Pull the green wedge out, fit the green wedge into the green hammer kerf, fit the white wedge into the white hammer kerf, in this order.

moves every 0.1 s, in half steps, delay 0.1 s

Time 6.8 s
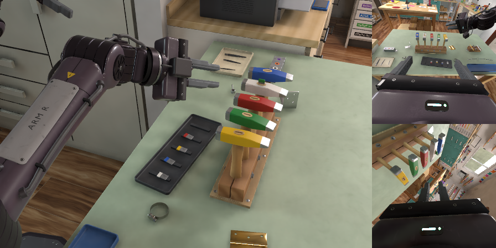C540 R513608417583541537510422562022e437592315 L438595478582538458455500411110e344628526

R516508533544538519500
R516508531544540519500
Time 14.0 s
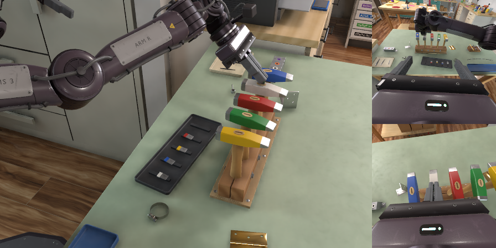C540 R543632448563571470457499410001e445596398 L439595478582538458454499411110e344628526

R484458471
R480476449500502500500
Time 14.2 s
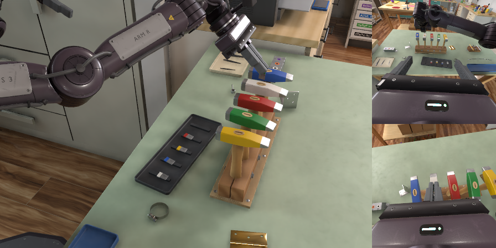C540 R542624447564570470457500410001e446595397 L438595478582538458454500411110e344628526

R472490424500506502500
R463498404500506502500
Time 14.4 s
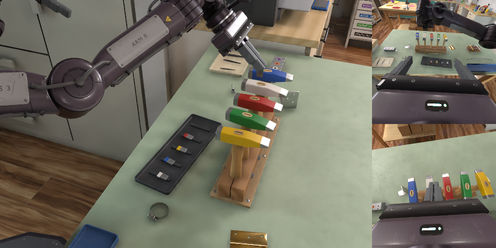C540 R540621442564570470457501410001e447599391 L438595478582538458454500411110e344628526

R459502401498506500500 L498498496
R461502409498506500500
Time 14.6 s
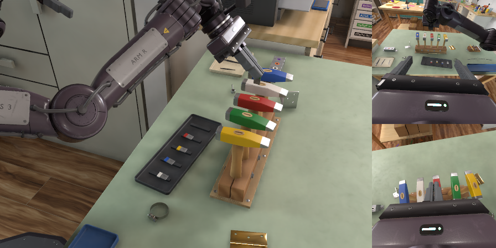C540 R537621433563571468455501411001e448607381 L438595478582538458454500411110e344628526

R471510434498506500500
R483520461
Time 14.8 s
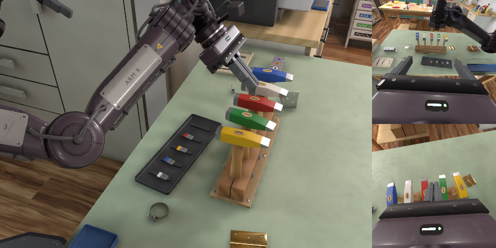C540 R533621423563570467453500412001e447613372 L438595478582538458454500411110e344628526

R493522482
R498518494
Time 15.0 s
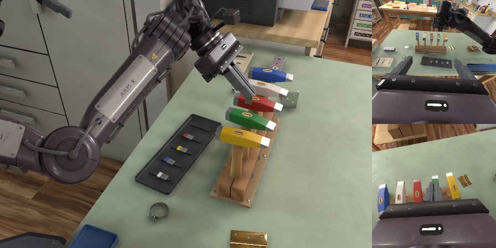C540 R531623418562570466452500412001e446615369 L438595478582538458454500411110e344628526

R498516496
R496514496
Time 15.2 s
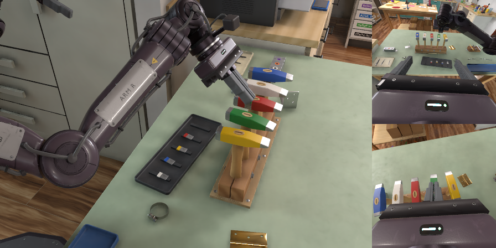C540 R531625418562570465452500412001e445616368 L438595478582538458454500411110e344628526

R498506498502500500500
hold
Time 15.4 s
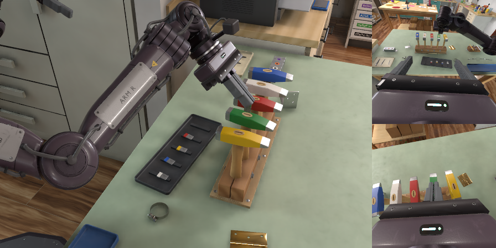C540 R530627418562570465452499413001e445617367 L438595478582538458454500411110e344628526

hold
R498498498
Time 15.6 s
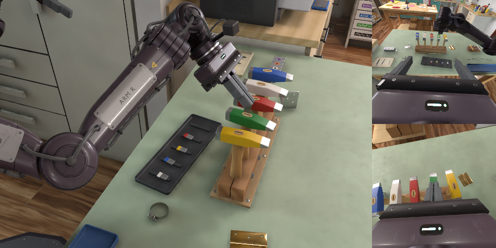C540 R531627418562570466451500413001e445617367 L438595478582538458454500411110e344628526

hold
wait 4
R500500500
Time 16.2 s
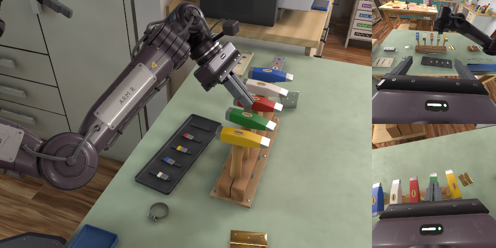C540 R530627418562570466452500413001e445617367 L438595478582538458454500411110e344628526

R500502500
R500502500
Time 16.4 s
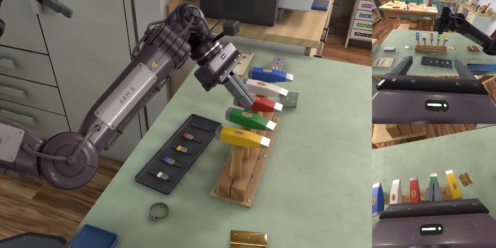C540 R531628418562570466452500413001e445617367 L438595478582538458454500411110e344628526

hold
R498502498
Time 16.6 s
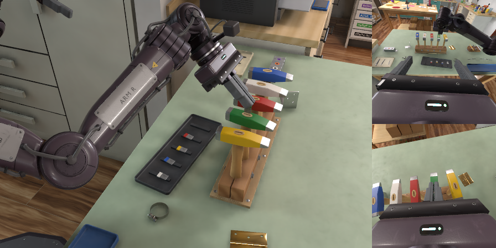C540 R531628418562570466452500413001e445617368 L438595478582538458454500411110e344628526

R498506498
R498508498
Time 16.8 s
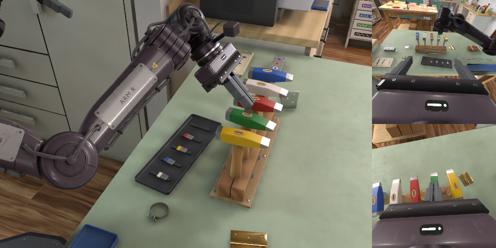C540 R531629418562570466452500412001e445617368 L438595478582538458454500411110e344628526

R498506496
R498506496
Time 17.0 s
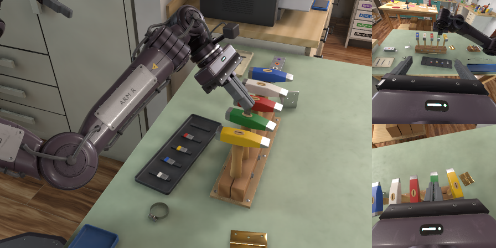C540 R531629418562570466452500412001e445617368 L438595478582538458454500411110e344628526

hold
R498504498
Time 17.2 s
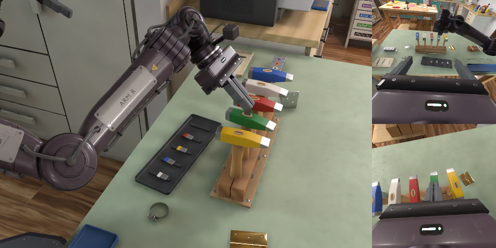C540 R531630418562570466452500412001e444617367 L438595478582538458454500411110e344628526

hold
hold
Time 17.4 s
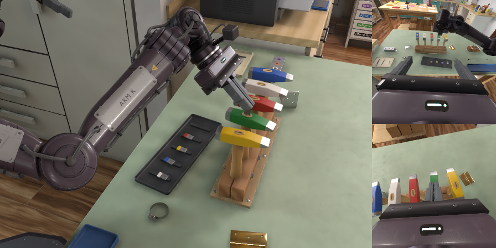C540 R531630418562570466452500413001e444617367 L438595478582538458454500411110e344628526

hold
R498504496
R498510498
R498514498
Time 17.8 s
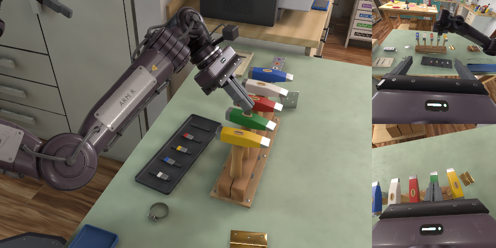C540 R531630418562570466452500412001e444618367 L438595478582538458454500411110e344628526

R498514498
R498518498
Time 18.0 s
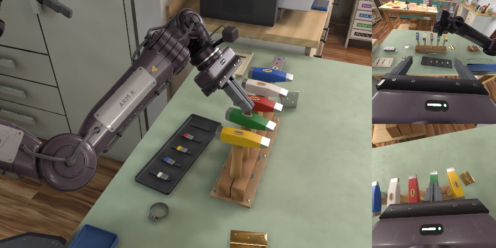C540 R531631418563570466451501413001e444618367 L438595478582538458454500411110e344628526

R498522496
R498524496
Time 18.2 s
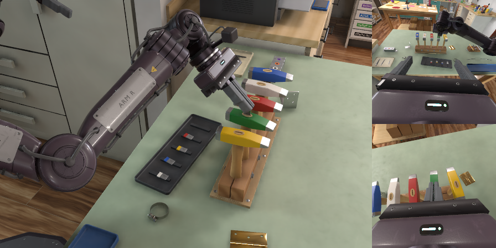C540 R531631418563570466451501413001e444618367 L438595478582538458454500411110e344628526

R500526496
R500526496
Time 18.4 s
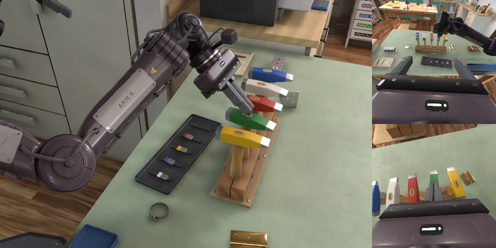C540 R531632418563569466451501413001e444618366 L438595478582538458454500411110e344628526

R500530496
R502502498500500500500
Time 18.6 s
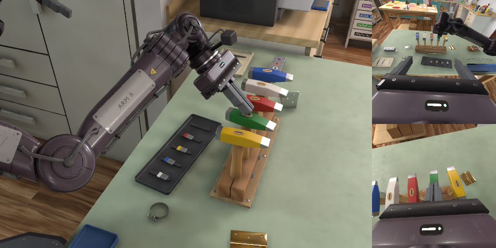C540 R531633418564569466451501413001e444618366 L438595478582538458454500411110e344628526

R500500498500500504500
hold
